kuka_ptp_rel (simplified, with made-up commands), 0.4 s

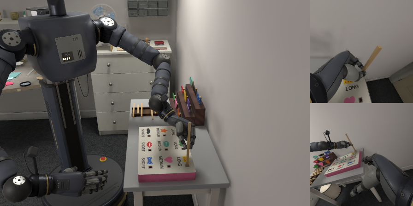R joints 42 45 -55 59 141 -65 -33, 545 -212 126, -39 80 -46, 88 47 8, 96, tips 15 -12 123, 21 106 124, 4 106 125, -13 107 122, -28 104 102. L joints 56 32 -82 84 0 -55 153, 701 128 134, 61 -52 -59, -63 -78 4, 0, tips 15 -38 125, 17 -56 126, 6 -45 63, -10 -43 56, -22 -42 51. Torso joints 675. Base. Camera 1164 -497 719, -64 62 -46, 70 71 -1

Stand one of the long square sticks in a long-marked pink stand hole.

R: PTP_REL {A1 0.02, A2 -0.03, A3 -0.01, A4 -0.07, A5 0.00, A6 -0.03, A7 -0.01}
L: PTP_REL {A1 -0.78, A2 -0.33, A3 0.27, A4 -0.85, A5 -0.69, A6 0.88, A7 0.59}
